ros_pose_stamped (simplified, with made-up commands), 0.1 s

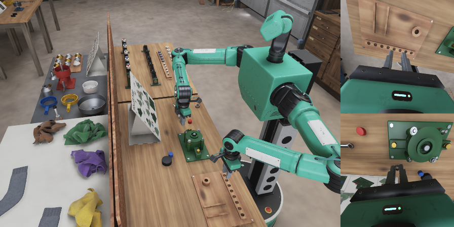R 500 -61 131, 1 0 -100, -18 98 0, 12. L 403 358 157, -1 0 -100, 5 -100 0, 24. Base. Camera 818 1016 1083, -17 -76 -62, -98 22 1
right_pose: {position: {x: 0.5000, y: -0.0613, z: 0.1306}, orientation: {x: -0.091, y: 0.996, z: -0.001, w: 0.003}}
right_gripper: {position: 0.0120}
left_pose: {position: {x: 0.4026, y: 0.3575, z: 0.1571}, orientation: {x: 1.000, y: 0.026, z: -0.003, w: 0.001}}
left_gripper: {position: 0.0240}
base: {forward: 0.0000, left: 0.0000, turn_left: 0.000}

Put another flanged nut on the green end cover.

right_pose: {position: {x: 0.4898, y: -0.0291, z: 0.1262}, orientation: {x: -0.254, y: 0.967, z: -0.001, w: 0.003}}
right_gripper: {position: 0.0001}
